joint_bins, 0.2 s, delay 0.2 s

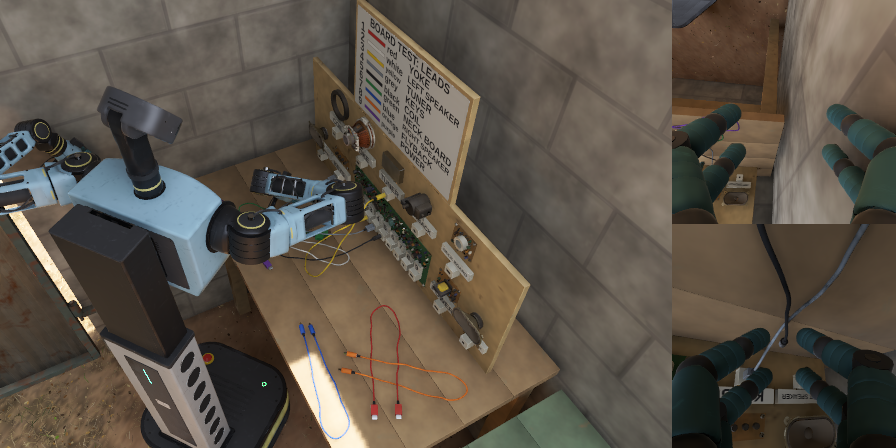R joints 77 32 -106 110 28 -78 12, 517 -93 72, 66 -9 -75, 13 99 0, 19, tips 19 -18 131, 19 17 131, -19 18 131, -19 -18 131. L joints 83 147 -89 138 111 -62 -135, 243 435 197, 42 -23 -88, 50 87 1, 65, tips 19 40 131, 19 -41 131, -19 -41 131, -19 41 131. Torso joints 711. Base. Camera -553 -729 1318, 60 28 -75, 42 -91 0

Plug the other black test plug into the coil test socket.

125 126 124 124 120 130 133 45 128 128 128 128 128 128 128 128 128 128 128 128 128 128 128 128 128 128 128 149 128 128 128 128 128 128 128 128 128 128 128 128 128 128 128 128
